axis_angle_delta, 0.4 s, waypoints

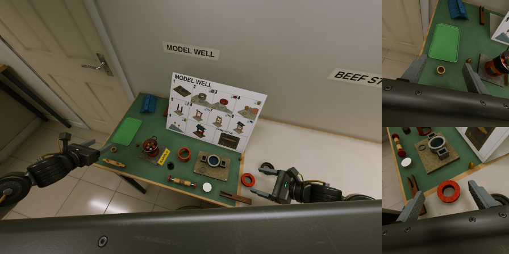R 277 -284 69, 46 64 -62, 81 -59 0, 87. L 446 369 120, 75 -25 -62, -31 -95 0, 71. Base. Camera 121 -3 707, 56 -3 -83, -5 -100 0

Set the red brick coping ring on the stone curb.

right position: 1.5 1.8 -4.5
left position: 0.0 0.0 0.0
base: 0.0 0.0 0.0
